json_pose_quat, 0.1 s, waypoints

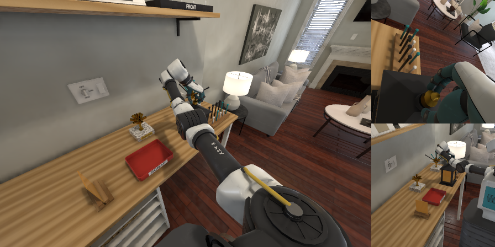R 564 -507 261, 0 0 -100, -36 -93 0, 32, tips 15 23 124, 24 71 125, 6 71 125, -10 40 66, -21 39 60. Base. Head -37 38. Camera 66 -57 625, 62 -47 -62, -61 -80 0
{"arm": {"position": [0.564, -0.507, 0.261], "rotation": [0.001, 0.983, -0.185, 0.000], "gripper": 0.032, "thumb": [0.015, 0.023, 0.124], "index": [0.024, 0.071, 0.125], "middle": [0.006, 0.071, 0.125], "ring": [-0.010, 0.040, 0.066], "little": [-0.021, 0.039, 0.060]}, "base": [0.000, 0.000, 0.000], "head": [-0.650, 0.664]}

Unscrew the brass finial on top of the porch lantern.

{"arm": {"position": [0.564, -0.508, 0.261], "rotation": [0.003, 0.983, -0.183, -0.001], "gripper": 0.024, "thumb": [0.015, 0.028, 0.124], "index": [0.024, 0.067, 0.125], "middle": [0.006, 0.067, 0.125], "little": [-0.021, 0.039, 0.059]}, "head": [-0.646, 0.664]}
